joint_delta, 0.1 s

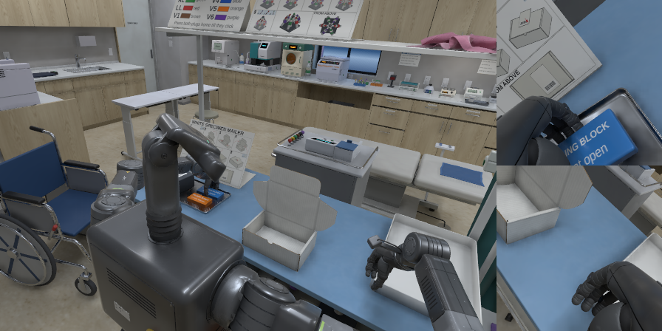R joints 54 84 -45 110 98 -66 2, 408 -362 152, -15 12 -98, 90 42 -9, 34, tips 15 22 124, 21 71 125, 4 71 125, -12 72 122, -27 74 109. L joints 79 50 -89 57 78 -42 16, 639 437 19, -1 0 -100, -100 -7 1, 53, tips 16 -14 124, 21 -81 125, 4 -82 125, -13 -81 122, -28 -80 109. Torso joints 307. Base. Camera -287 -373 788, 75 48 -45, 56 -83 4

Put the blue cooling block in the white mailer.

R500501500501501501500499t500500500i500499500m500500501r500500499l500500500 L500500500500500500500485t501473495i500516498m501509499r500504499l500503500 B500500500
